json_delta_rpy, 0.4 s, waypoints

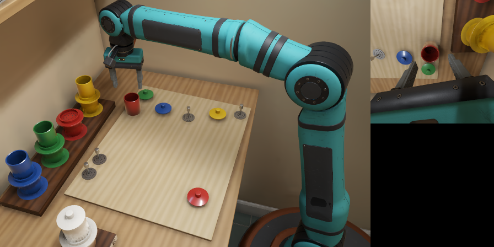R 767 47 127, 0 1 -100, 87 50 0, 70. Camera 125 653 768, 41 -60 -69, -83 -56 0

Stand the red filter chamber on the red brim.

{"arm": {"position": {"x": -4.4, "y": -2.2, "z": -67.9}, "rotation": {"roll": -0.2, "pitch": 0.1, "yaw": 0.0}}}
